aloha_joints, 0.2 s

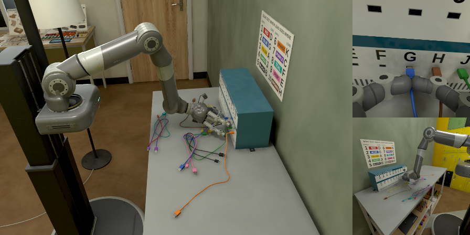R joints -14 67 11 104 47 -76 95, 758 181 71, 94 -4 -35, -3 -100 4, 0, tips 0 -12 158, 30 110 168, 0 9 161, -30 111 168. Torso joints 890. Base. Camera 510 -1015 893, 0 83 -55, 100 -4 -5
[-0.240, 1.168, 0.193, 1.808, 0.813, -1.326, 1.655, 0.00, 0.000, -0.012, 0.158, 0.030, 0.110, 0.168, 0.000, 0.009, 0.161, -0.030, 0.111, 0.168, 0.890, 0.000, 0.000, 0.000]

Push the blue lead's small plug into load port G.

[-0.237, 1.172, 0.189, 1.789, 0.803, -1.312, 1.647, 0.00, 0.000, -0.008, 0.157, 0.030, 0.110, 0.168, 0.000, 0.003, 0.158, -0.030, 0.110, 0.168, 0.890, 0.000, 0.000, 0.000]
